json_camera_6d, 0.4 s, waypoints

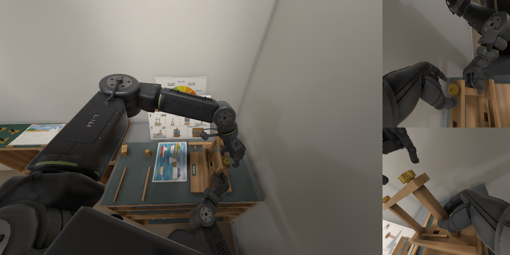R 123 212 585, -5 -53 84, 98 13 15, 15, tips 13 24 104, 18 51 105, 4 52 105, -10 52 102, -23 48 92. L 144 124 499, -3 55 83, -64 -65 41, 29, tips 13 -11 104, 13 -69 105, 5 -37 59, -8 -34 52, -18 -34 47. Base. Head 17 46. Camera 723, 0 -69 -72
{"right": {"position": [0.123, 0.212, 0.585], "rotation": [0.192, -0.834, -0.517, 0.980, 0.134, 0.147], "gripper": 0.015, "thumb": [0.013, 0.024, 0.104], "index": [0.018, 0.051, 0.105], "middle": [0.004, 0.052, 0.105], "ring": [-0.010, 0.052, 0.102], "little": [-0.023, 0.048, 0.092]}, "left": {"position": [0.144, 0.124, 0.499], "rotation": [-0.770, 0.518, -0.374, -0.638, -0.653, 0.409], "gripper": 0.029, "thumb": [0.013, -0.011, 0.104], "index": [0.013, -0.069, 0.105], "middle": [0.005, -0.037, 0.059], "ring": [-0.008, -0.034, 0.052], "little": [-0.018, -0.034, 0.047]}, "base": [0.000, 0.000, 0.000], "head": [0.290, 0.807]}

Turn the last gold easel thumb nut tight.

{"right": {"position": [0.123, 0.212, 0.585], "rotation": [0.192, -0.835, -0.516, 0.980, 0.135, 0.146], "gripper": 0.000, "thumb": [0.015, 0.046, 0.097], "index": [0.017, 0.038, 0.100], "middle": [0.004, 0.046, 0.103], "ring": [-0.010, 0.050, 0.102], "little": [-0.023, 0.048, 0.092]}, "left": {"position": [0.140, 0.126, 0.495], "rotation": [-0.679, 0.730, -0.079, -0.704, -0.617, 0.351], "gripper": 0.029, "thumb": [0.013, -0.011, 0.104], "index": [0.013, -0.069, 0.105], "middle": [0.005, -0.036, 0.062], "ring": [-0.008, -0.033, 0.055], "little": [-0.018, -0.033, 0.050]}, "base": [0.000, 0.000, 0.000], "head": [0.290, 0.807]}
